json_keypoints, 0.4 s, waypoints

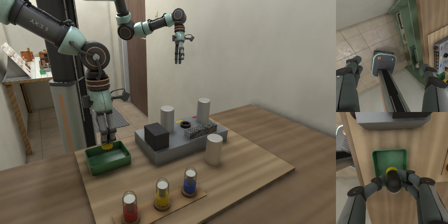R 208 -436 104, 3 -4 -100, 56 -83 5, 20, tips 0 -19 144, 12 19 146, -12 17 146. L 417 237 214, 6 -33 -94, 17 -93 34, 126, tips 0 75 145, 12 -74 147, -12 -74 147. Base. Camera 421 -950 427, -5 91 -41, 100 6 2
{"right": {"points": [205.1, -431.2, 223.6, 197.0, -419.7, 102.8, 219.5, -452.7, 104.7], "thumb": [0.0, -18.9, 144.4], "index": [11.5, 19.1, 146.2], "middle": [-11.5, 17.5, 145.9]}, "left": {"points": [409.8, 277.2, 326.9, 428.8, 169.7, 238.4, 404.5, 305.2, 189.4], "thumb": [0.0, 75.1, 145.4], "index": [11.5, -74.1, 146.5], "middle": [-11.5, -74.1, 146.5]}, "base": [0.0, 0.0, 0.000]}

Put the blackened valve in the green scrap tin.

{"right": {"points": [201.1, -428.8, 187.2, 197.3, -423.6, 66.7, 211.4, -444.3, 68.0], "thumb": [0.0, 0.2, 136.4], "index": [11.5, 1.9, 140.1], "middle": [-11.5, 2.4, 140.7]}, "left": {"points": [409.0, 277.5, 327.0, 428.0, 169.9, 238.7, 403.8, 305.3, 189.5]}, "base": [-0.1, 0.1, 0.000]}
